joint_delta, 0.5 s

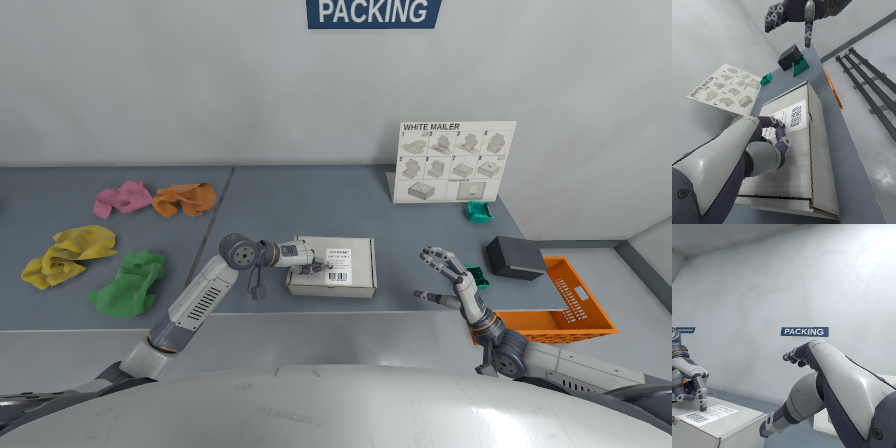R joints -21 72 -43 117 52 57 8, 349 -209 984, 59 74 -32, 50 -2 87, 96, tips 15 -11 123, 21 100 126, 4 104 126, -12 104 121, -28 103 103. L joints 5 30 -25 116 58 -66 -38, 410 78 879, 6 -18 -98, -33 92 -19, 0, tips 33 -78 94, 29 -110 121, 5 -40 64, -10 -38 59, -22 -37 54. Torso joints 781. Base. Head 0 53. Camera 125 -1 1484, 60 0 -80, 0 -100 0

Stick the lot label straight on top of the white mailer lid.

R499501500501500501499500t500500500i500504499m500500500r500500500l500499500 L495506501514498500508500t501500500i500501500m500501500r500500500l500500500 B500500500 E499500
